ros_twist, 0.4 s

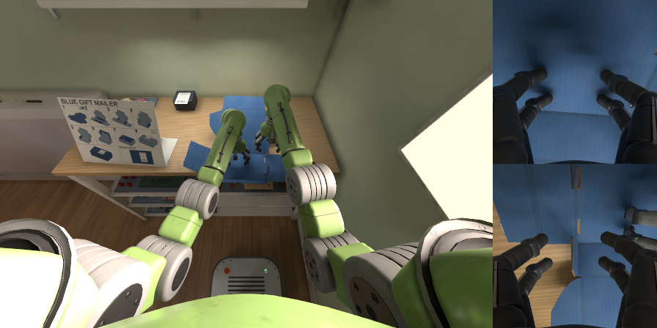R 599 -103 959, 0 1 -100, 4 100 1, 64, tips 18 -40 146, 18 40 146, -18 40 147, -18 -40 147. L 584 47 877, 1 -1 -100, -2 100 -1, 65, tips 18 39 146, 18 -42 146, -18 -38 146, -18 39 146. Base. Head 0 55. Camera 104 0 1533, 57 0 -82, 0 -100 0

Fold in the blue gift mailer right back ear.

right_twist: {linear: {x: 0.000, y: 0.001, z: -0.067}, angular: {x: -0.01, y: 0.00, z: -0.02}}
right_gripper: {position: 0.065}
right_thumb: {thumb_x: 0.000, thumb_y: 0.000, thumb_z: 0.000}
right_index: {index_x: 0.000, index_y: 0.000, index_z: 0.000}
right_middle: {middle_x: 0.000, middle_y: 0.000, middle_z: 0.000}
right_ring: {ring_x: 0.000, ring_y: 0.000, ring_z: 0.000}
left_twist: {linear: {x: 0.000, y: 0.000, z: 0.000}, angular: {x: 0.00, y: 0.00, z: 0.00}}
left_gripper: {position: 0.052}
left_thumb: {thumb_x: 0.003, thumb_y: 0.003, thumb_z: 0.002}
left_index: {index_x: 0.000, index_y: 0.005, index_z: 0.001}
left_middle: {middle_x: 0.000, middle_y: -0.003, middle_z: 0.001}
left_ring: {ring_x: 0.000, ring_y: 0.001, ring_z: 0.002}
cmd_vel: {linear: {x: 0.000, y: 0.000}, angular: {z: 0.000}}
head: {pan: 0.00, tilt: 0.00}
